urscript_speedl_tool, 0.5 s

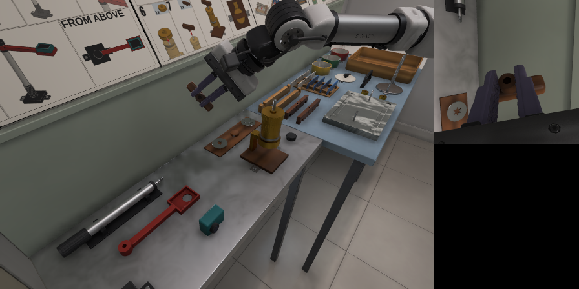R -41 256 483, -72 68 15, -63 -73 27, 19. Camera 501, -1 63 77, 100 2 0

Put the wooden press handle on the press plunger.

speedl(in_tool([-0.020, -0.010, -0.039, -0.20, 0.01, -0.32]), a=5)
rq_move(254)
